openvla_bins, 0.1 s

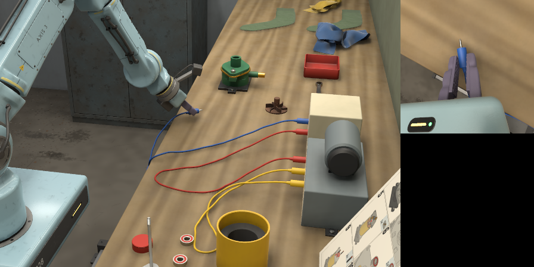R -24 -63 1535, 61 52 60, 43 42 -80, 12. Base. Camera 1551, 0 -88 -47

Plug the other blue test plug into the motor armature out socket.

131 121 114 129 134 130 0 128 128 128
